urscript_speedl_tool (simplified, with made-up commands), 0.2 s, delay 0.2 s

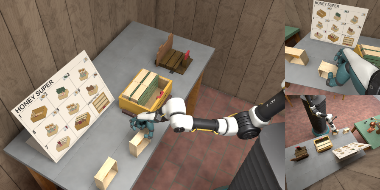R -12 1042 666, -30 88 -38, -79 0 61, 29, tips 16 17 107, 16 77 107, 7 44 74, -10 40 66, -22 39 60. Base. Camera 1163, 0 76 65, 100 0 0

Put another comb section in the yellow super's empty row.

speedl(in_tool([-0.023, -0.001, 0.042, 0.00, 0.00, 0.00]), a=5)
rq_move(179)
set_thumb([0.000, 0.000, 0.000])
set_index([0.000, 0.000, 0.000])
set_middle([0.000, 0.000, 0.000])
set_ring([0.000, 0.000, 0.000])
set_little([0.000, 0.000, 0.000])
set_base([0.000, 0.000, 0.00])
